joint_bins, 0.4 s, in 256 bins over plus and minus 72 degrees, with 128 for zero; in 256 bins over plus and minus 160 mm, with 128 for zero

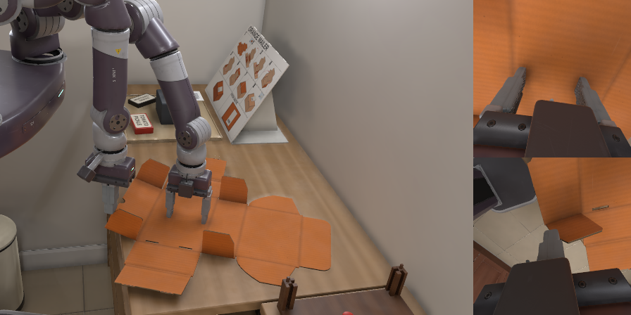R joints -17 30 35 117 -23 0 -43, 315 -112 84, -1 0 -100, 99 -12 -1, 0. L joints -26 63 21 68 0 29 -71, 477 -13 15, 0 0 -100, -99 11 0, 76. Torso joints 840. Base. Camera 574 -1072 788, 0 87 -49, 99 5 11

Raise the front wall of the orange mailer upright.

132 158 70 154 134 130 118 0 128 128 128 128 128 128 128 207 128 128 128 128
